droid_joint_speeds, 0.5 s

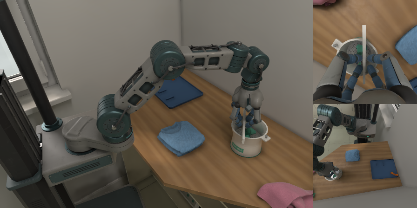R joints 41 -28 40 67 0 74 -109, 656 -209 139, 0 0 -100, -13 99 0, 26, tips 0 -23 157, 23 0 157, 0 22 158, -22 0 157. Torso joints 577. Base. Camera 129 -781 793, 24 76 -60, 93 -36 -8

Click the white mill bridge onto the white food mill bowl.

[0.00, 0.00, 0.00, 0.00, 0.00, 0.00, 0.00, 0.92, 0.000, 0.015, 0.002, -0.014, 0.000, 0.002, 0.000, -0.009, 0.000, 0.006, 0.000, -0.001, 0.000, 0.000, 0.000, 0.000]
